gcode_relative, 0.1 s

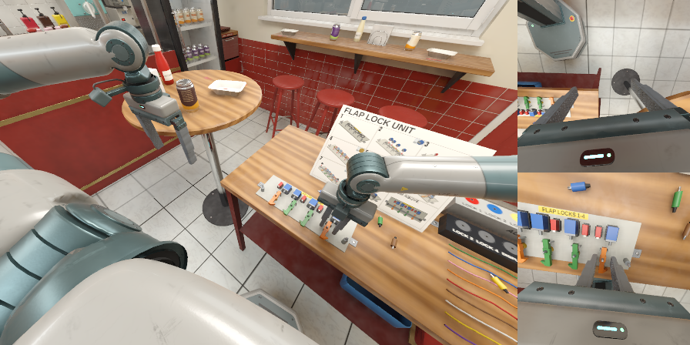R 446 -44 42, 0 0 -100, -17 -99 0, 32. L 349 450 230, 0 0 -100, 0 100 0, 128. Base. Camera 124 40 574, 59 32 -75, 48 -88 0

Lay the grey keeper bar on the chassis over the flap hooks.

T1 G91 G1 X-0.7 Y-23.7 Z4.7 A0.0 B0.0 C2.9 S31.7
